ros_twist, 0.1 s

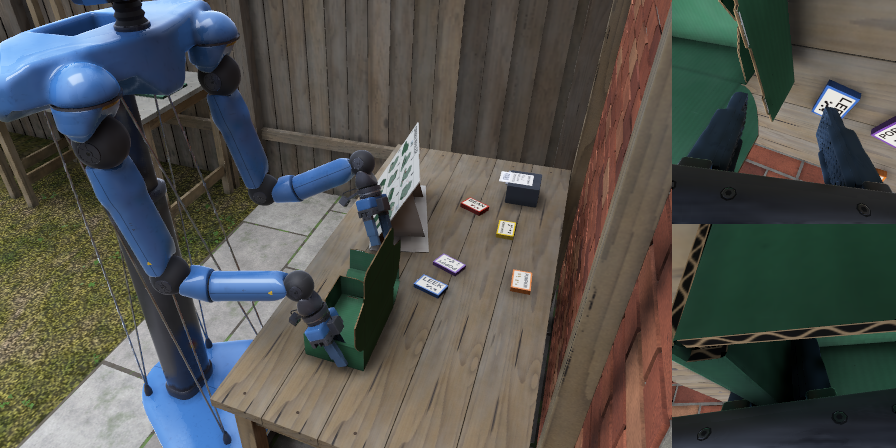R 566 -116 25, 52 -7 -85, -2 100 -9, 17. L 543 228 155, 42 -38 -82, 25 92 -30, 59. Base. Camera 954 -925 1057, -36 74 -57, 91 41 -4

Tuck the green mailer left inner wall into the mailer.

right_twist: {linear: {x: 0.000, y: 0.000, z: 0.000}, angular: {x: 0.00, y: 0.00, z: 0.00}}
right_gripper: {position: 0.014}
left_twist: {linear: {x: 0.044, y: 0.086, z: -0.116}, angular: {x: -0.48, y: -0.05, z: 0.74}}
left_gripper: {position: 0.059}
cmd_vel: {linear: {x: 0.000, y: 0.000}, angular: {z: 0.00}}
